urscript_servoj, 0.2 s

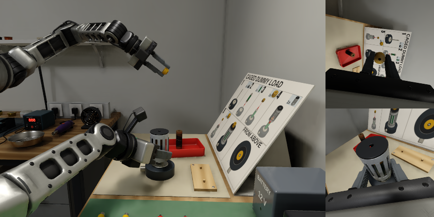R joints 59 37 -77 107 -156 35 47, 536 -2 65, 67 61 -42, 67 -74 0, 51. L joints 134 48 -123 106 -108 56 142, 577 235 279, 79 2 -62, 61 -21 77, 26. Torso joints 380. Camera 484 -568 319, 11 97 -22, 99 -11 -1
servoj([1.0317, 0.6476, -1.3445, 1.8664, -2.7262, 0.6146, 0.8139]) # right
rq_move(137) # right
servoj([2.3462, 0.8460, -2.1418, 1.8482, -1.8928, 0.9792, 2.4867]) # left
rq_move(195) # left
set_torso([0.380])

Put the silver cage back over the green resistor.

servoj([1.0186, 0.6452, -1.3425, 1.8591, -2.7380, 0.6064, 0.8136]) # right
rq_move(160) # right
rq_move(255) # left
